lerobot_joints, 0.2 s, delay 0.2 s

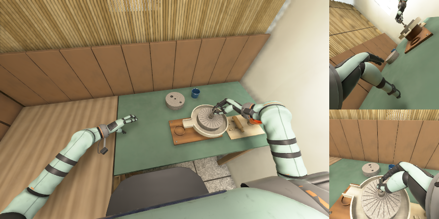R joints -10 34 21 127 91 -82 54, 369 -308 167, 12 67 -73, 99 -16 1, 0, tips 13 30 105, 13 48 105, 5 38 54. L joints 9 39 -28 106 99 -37 -47, 417 109 63, 29 -50 -82, -41 71 -58, 81, tips 13 10 103, 18 -89 104, 3 -89 105. Torso joints 312. Base. Camera 97 -14 612, 58 -11 -81, -17 -98 1
{"right_j1.pos": -9.7, "right_j2.pos": 34.0, "right_j3.pos": 21.2, "right_j4.pos": 127.2, "right_j5.pos": 90.9, "right_j6.pos": -82.4, "right_j7.pos": 53.5, "right_grip.pos": 1, "right_thumb_x.pos": 12.8, "right_thumb_y.pos": 29.8, "right_thumb_z.pos": 104.6, "right_index_x.pos": 13.4, "right_index_y.pos": 48.0, "right_index_z.pos": 105.3, "right_middle_x.pos": 5.5, "right_middle_y.pos": 37.7, "right_middle_z.pos": 53.9, "left_j1.pos": 9.5, "left_j2.pos": 38.8, "left_j3.pos": -27.5, "left_j4.pos": 105.6, "left_j5.pos": 98.9, "left_j6.pos": -36.6, "left_j7.pos": -47.3, "left_grip.pos": 100, "left_thumb_x.pos": 12.7, "left_thumb_y.pos": 10.3, "left_thumb_z.pos": 103.3, "left_index_x.pos": 17.8, "left_index_y.pos": -89.0, "left_index_z.pos": 104.3, "left_middle_x.pos": 3.4, "left_middle_y.pos": -89.5, "left_middle_z.pos": 105.3, "t1.pos": 311.7, "forward.pos": 0.0, "left.pos": 0.0, "turn_left.pos": 0.0}

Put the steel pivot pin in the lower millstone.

{"right_j1.pos": -9.2, "right_j2.pos": 33.1, "right_j3.pos": 21.2, "right_j4.pos": 126.1, "right_j5.pos": 91.1, "right_j6.pos": -83.4, "right_j7.pos": 53.9, "right_grip.pos": 0, "right_thumb_x.pos": 13.0, "right_thumb_y.pos": 35.7, "right_thumb_z.pos": 103.2, "right_index_x.pos": 14.4, "right_index_y.pos": 41.8, "right_index_z.pos": 103.2, "right_middle_x.pos": 5.4, "right_middle_y.pos": 37.7, "right_middle_z.pos": 53.7, "left_j1.pos": 9.4, "left_j2.pos": 38.7, "left_j3.pos": -27.5, "left_j4.pos": 105.5, "left_j5.pos": 99.0, "left_j6.pos": -36.6, "left_j7.pos": -47.4, "left_grip.pos": 100, "left_thumb_x.pos": 12.7, "left_thumb_y.pos": 10.2, "left_thumb_z.pos": 103.3, "left_index_x.pos": 17.8, "left_index_y.pos": -89.0, "left_index_z.pos": 104.3, "left_middle_x.pos": 3.4, "left_middle_y.pos": -89.4, "left_middle_z.pos": 105.3, "t1.pos": 312.3, "forward.pos": 0.0, "left.pos": 0.1, "turn_left.pos": 0.0}
